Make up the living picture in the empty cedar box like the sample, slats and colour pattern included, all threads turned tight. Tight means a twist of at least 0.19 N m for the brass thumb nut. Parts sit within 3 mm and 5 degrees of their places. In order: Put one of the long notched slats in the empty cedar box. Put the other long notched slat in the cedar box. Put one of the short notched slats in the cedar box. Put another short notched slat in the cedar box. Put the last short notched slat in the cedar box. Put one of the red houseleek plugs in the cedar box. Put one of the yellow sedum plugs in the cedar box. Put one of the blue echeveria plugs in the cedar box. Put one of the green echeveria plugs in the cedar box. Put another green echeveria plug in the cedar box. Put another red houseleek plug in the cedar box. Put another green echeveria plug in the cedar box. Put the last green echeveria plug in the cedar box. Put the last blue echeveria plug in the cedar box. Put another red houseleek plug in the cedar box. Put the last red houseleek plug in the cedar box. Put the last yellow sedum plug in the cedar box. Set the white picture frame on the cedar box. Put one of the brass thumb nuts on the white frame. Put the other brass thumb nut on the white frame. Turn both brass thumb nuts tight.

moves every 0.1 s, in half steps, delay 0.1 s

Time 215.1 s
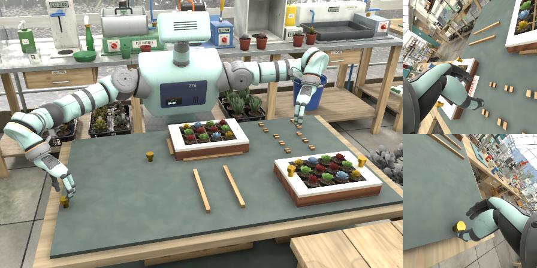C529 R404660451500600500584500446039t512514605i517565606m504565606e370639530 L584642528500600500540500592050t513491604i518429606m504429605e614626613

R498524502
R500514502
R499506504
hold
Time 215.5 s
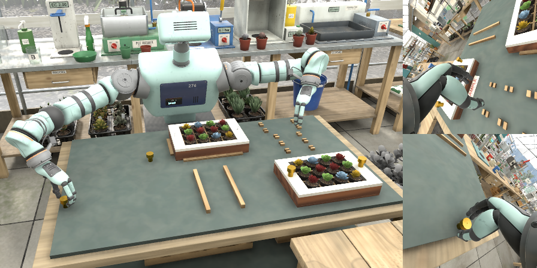C529 R403665451500600500584500446039t512514605i517565606m504565606e370642530 L584642528500600500540500592050t513491604i518429606m504429605e614626613

hold
hold
Rt500505500i500494500m500494500
hold
Rt500505500i500494500m500494500
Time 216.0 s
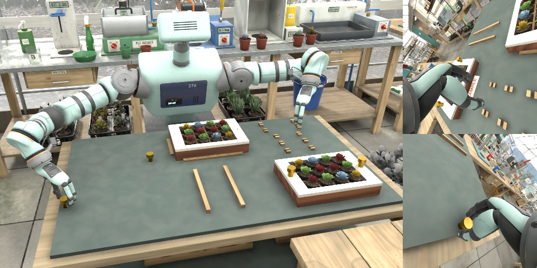C529 R403666451500600500584500446034t513516605i517562606m504562606e370642531 L584642528500600500540500592050t513491604i518429606m504429605e614626613

Rt500505500i500493500m500494500
Rt500505500i500494500m500494500
Rt500505500i500493500m500494500
Rt500503500i500498500m500494500
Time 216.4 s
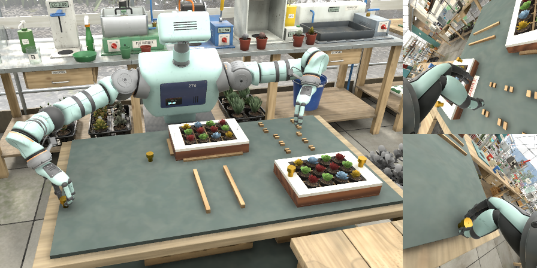C529 R403666451500600500584500446021t513521605i517555606m504555606e370642531 L584642528500600500540500592050t513491604i518429606m504429605e614626613

R500498502t500504499i500496499m500499499
Rt501509498i500495498m500499499
Rt501513496i500492497m500498498
R500486502m500496498
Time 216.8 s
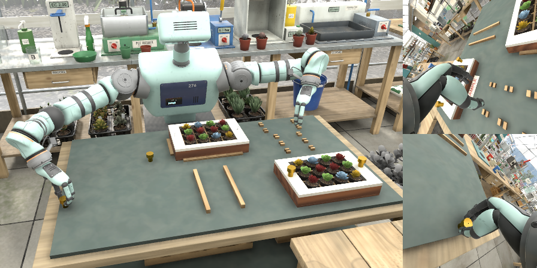C529 R403666451500600500584500446019t513522605i518553606m504554606e370642531 L584642528500600500540500592050t513491604i518429606m504429605e614626613

R500466502t500508498i500495499m500497499
R502444502
R501420504
R519416516t501509498i499494498
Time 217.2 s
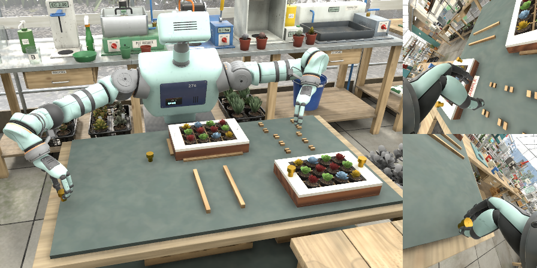C529 R404657451500600500584500446019t513522604i518554606m503554606e371639530 L584642528500600500540499592050t513491604i518429606m504429605e614626613

R552430538500494500500i499493497m500496498
R579454558500490500500t501511497i499492497
R595478569500490498500
R602492572500488498500i500493498e500512500
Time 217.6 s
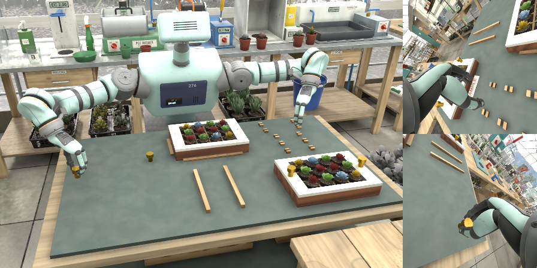C529 R416645460499600499586500449018t513522604i518553605m503554605e370632530 L584642528500600500540499592050t513491604i518429606m504429605e614626613

R604498575500488498500
R604498575502488498500
R604498575502486498500
R604498575500486498500
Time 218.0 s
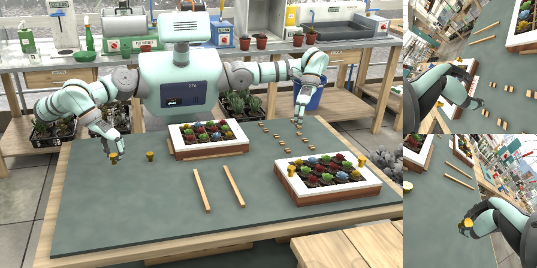C529 R439645476499600500590501457018t513523604i518553605m503554605e370633530 L584642528500600500540499592050t513491604i518429606m504429605e614626613

R604498575500488498500
R606498575500488498500
R604496573500486498500
R604496575503486496500e568508452
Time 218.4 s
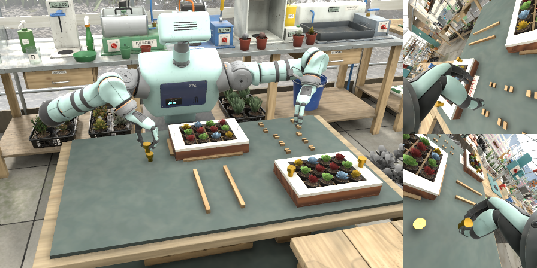C529 R461645492499600499594501466018t513523604i518553605m503554605e377633524 L584642528500600500540499592050t513491604i518429606m504429605e614626613

R604498575503488496500
R604498575500488498500
R604496575500488498500
R604496575500488498500
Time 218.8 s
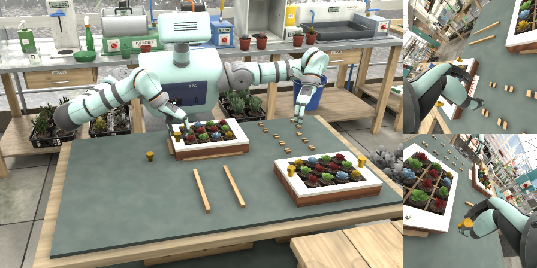C529 R481645506499600500596501473018t513523604i518553605m503554605e392632514 L584642528500600501540499592050t513491604i518429606m504429605e614626613

R604496575500486498500e610496470
R604496575500486498500e614498477
R604498575500488498500e616494488
R604498575500488498500e617492496
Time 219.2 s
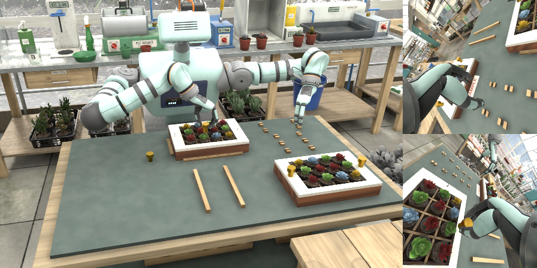C529 R507645524499600500599501484018t513523604i518553605m503554605e416629507 L584643528500600501540499592050t513491604i518429606m504429605e614626613

R604496575500488498500e617492506
R594502571500488498500
R582508562501490496500
R557516543501494496500
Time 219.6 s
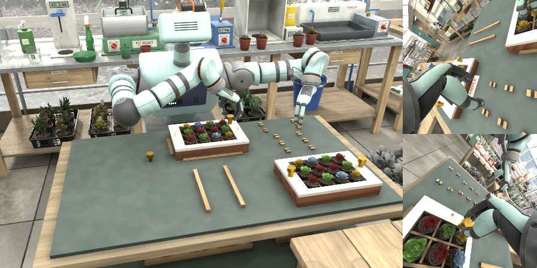C529 R528645540499600500600501492018t513523604i518553605m503554605e441625509 L585642528500600500540499592050t513491604i518429606m504429605e614626613

R524522521
R505520507500498498500
Rt500507499i499495499m501497499
hold
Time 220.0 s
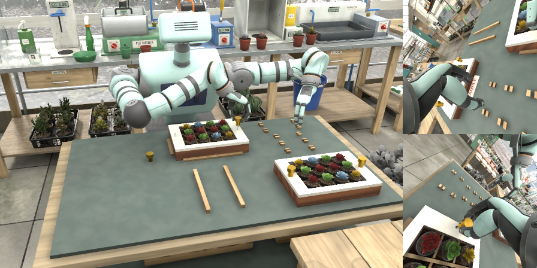C529 R534650544499600500600501494018t513523604i518553605m503554605e449628511 L584642528500600500540500592050t513491604i518429606m504429605e614626613

hold
hold
hold
hold
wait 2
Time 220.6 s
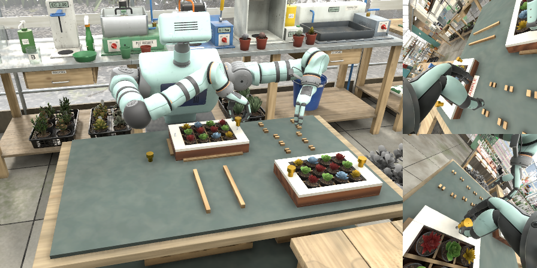C529 R534650544500600500600500494019t513522605i518553605m504554605e449628511 L584642528500600500540500592050t513491604i518429606m504429605e614626613

R496498501
hold
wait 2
R500500502
R500504502
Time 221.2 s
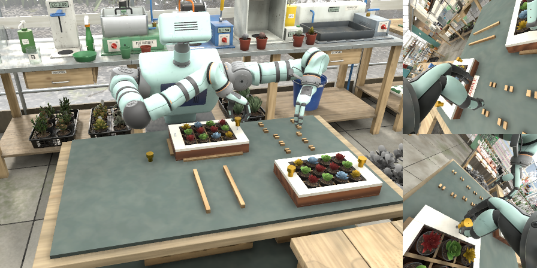C529 R534650544500600500600500494019t513522605i518553605m504554605e448629511 L584642528500600500540500592050t513491604i518429606m504429605e614626613

R500504502
R498502502
R498500502t501509498
R500500502
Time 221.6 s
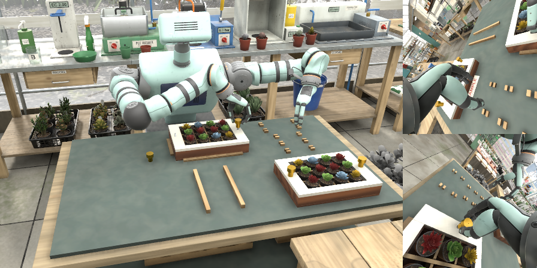C529 R534652544500600500600500494019t513522605i518553605m504554605e449630511 L584642528500600500540500592050t513491604i518429606m504429605e614626613

hold
R497498504
R495498503
R494498501
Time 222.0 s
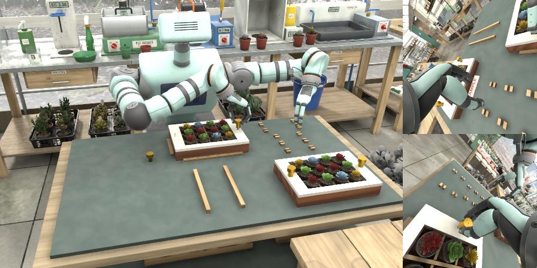C529 R534652544500600500600500495019t513522605i518553606m504554605e449630511 L584642528500600500540500592050t513491604i518429606m504429605e614626613

R496500499
hold
R500498502
hold
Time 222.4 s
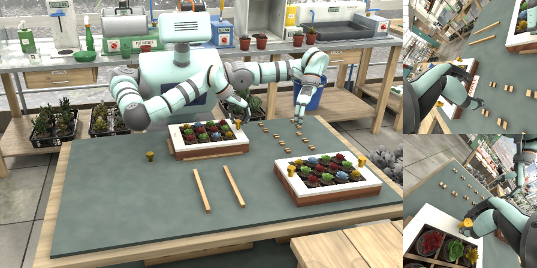C529 R534653543500600500600500494019t513522605i518553606m504554605e448630511 L584642528500600500540500592050t513491604i518429606m504429605e614626613

hold
hold
R498500502
R498502502
R497502504
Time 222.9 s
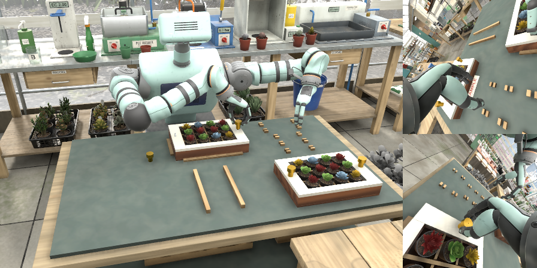C529 R534653544500600500600500494019t513522605i518553606m504554605e448631511 L584642528500600500540500592050t513491604i518429606m504429605e614626613

hold
hold
Rt501510497i499493498
Rt502512497m500496499 Le502512490
Le502538480
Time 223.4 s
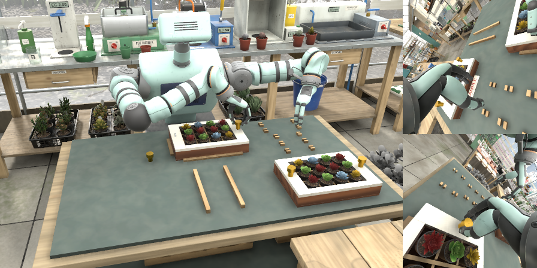C529 R534653544500600500600500494019t513522604i517553606m504554605e448631511 L584642528500600500540499592050t513491604i518429606m504429605e614626613

R498500502t501511497 Le503548474
Rt501510498 Le500550467
Rt500511497 Le499536475
hold
